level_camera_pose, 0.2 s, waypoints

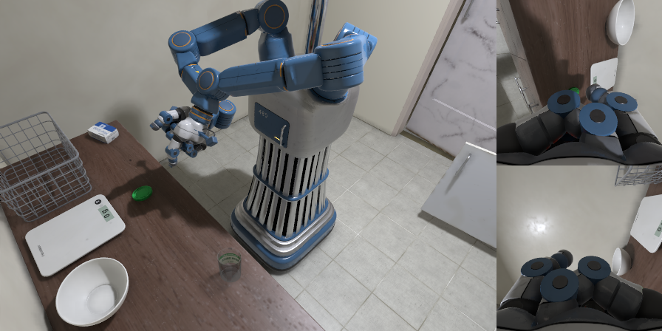R -235 516 637, -73 -20 -65, -15 98 -13, 0, tips 0 -20 118, 15 -12 51, -15 -8 57. L -178 570 586, -44 75 -50, -56 -66 -50, 0, tips 0 20 119, 15 11 51, -15 6 46. Camera 736, 1 71 70, 100 -1 0
R441629409427480435485598487000t500500500i500500500m500500500 L455642396456575450444434450000t500500500i500500500m500500500

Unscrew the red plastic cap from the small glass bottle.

R442628410428474435481597483007i499517482m499531470 L456644397462582456439443445006i499485483m499470483
